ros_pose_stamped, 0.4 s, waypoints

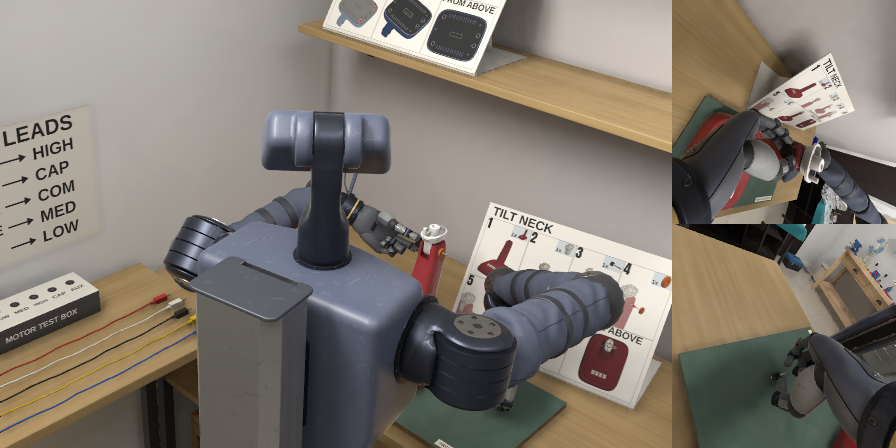R 486 -148 31, 0 0 -100, -88 -47 0, 10, tips 18 29 106, 18 65 108, 6 43 74, -10 40 66, -22 39 59. L 594 114 247, -19 -98 1, -69 14 71, 17, tips 15 -31 123, 24 -63 125, 6 -63 125, -10 -43 56, -22 -42 51. Base. Camera -828 -550 1110, 75 46 -47, 54 -84 5
right_pose: {position: {x: 0.4859, y: -0.1482, z: 0.0315}, orientation: {x: -0.857, y: 0.515, z: 0.001, w: 0.001}}
right_gripper: {position: 0.0100}
right_thumb: {thumb_x: 0.0177, thumb_y: 0.0291, thumb_z: 0.1062}
right_index: {index_x: 0.0176, index_y: 0.0649, index_z: 0.1082}
right_middle: {middle_x: 0.0064, middle_y: 0.0434, middle_z: 0.0738}
right_ring: {ring_x: -0.0095, ring_y: 0.0400, ring_z: 0.0664}
right_little: {little_x: -0.0216, little_y: 0.0391, little_z: 0.0593}
left_pose: {position: {x: 0.5941, y: 0.1137, z: 0.2466}, orientation: {x: 0.623, y: -0.329, z: 0.207, w: 0.679}}
left_gripper: {position: 0.0170}
left_thumb: {thumb_x: 0.0154, thumb_y: -0.0311, thumb_z: 0.1235}
left_index: {index_x: 0.0241, index_y: -0.0627, index_z: 0.1248}
left_middle: {middle_x: 0.0063, middle_y: -0.0635, middle_z: 0.1248}
left_ring: {ring_x: -0.0100, ring_y: -0.0433, ring_z: 0.0555}
left_little: {little_x: -0.0217, little_y: -0.0416, little_z: 0.0507}
base: {forward: 0.0000, left: 0.0000, turn_left: 0.000}

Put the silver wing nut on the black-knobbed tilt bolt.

right_pose: {position: {x: 0.4863, y: -0.1480, z: 0.0237}, orientation: {x: -0.858, y: 0.513, z: 0.001, w: 0.004}}
right_gripper: {position: 0.0095}
right_thumb: {thumb_x: 0.0177, thumb_y: 0.0283, thumb_z: 0.1057}
right_index: {index_x: 0.0176, index_y: 0.0648, index_z: 0.1083}
right_middle: {middle_x: 0.0063, middle_y: 0.0437, middle_z: 0.0735}
right_ring: {ring_x: -0.0095, ring_y: 0.0400, ring_z: 0.0665}
right_little: {little_x: -0.0214, little_y: 0.0391, little_z: 0.0592}
left_pose: {position: {x: 0.5942, y: 0.1136, z: 0.2465}, orientation: {x: 0.628, y: -0.326, z: 0.206, w: 0.676}}
left_gripper: {position: 0.0024}
left_thumb: {thumb_x: 0.0173, thumb_y: -0.0484, thumb_z: 0.1179}
left_index: {index_x: 0.0226, index_y: -0.0542, index_z: 0.1222}
left_middle: {middle_x: 0.0059, middle_y: -0.0544, middle_z: 0.1213}
left_ring: {ring_x: -0.0101, ring_y: -0.0437, ring_z: 0.0553}
left_little: {little_x: -0.0213, little_y: -0.0415, little_z: 0.0507}
base: {forward: 0.0000, left: 0.0000, turn_left: 0.001}
